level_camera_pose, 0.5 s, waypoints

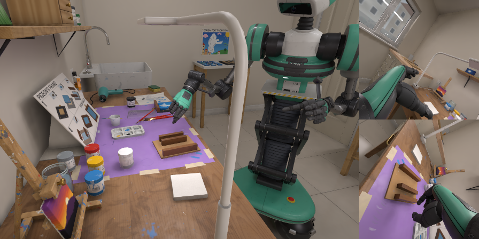R -18 385 867, -51 86 4, -11 -1 -99, 11, tips 15 28 124, 15 65 125, 6 43 74, -9 40 66, -21 39 59. L 405 260 677, -98 12 -18, -13 35 93, 96, tips 15 12 123, 21 -106 124, 4 -106 125, -13 -107 122, -28 -104 102. Base. Camera 1223, 0 41 91, 100 -1 0
R496596467449586504489499401011t500500500i500500500m500500500r500500500l500500500 L601565419402512482487535593096t500500500i500500500m500500500r500500500l500500500 B500500500

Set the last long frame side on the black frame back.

R505602432452586482536500407011m500500499
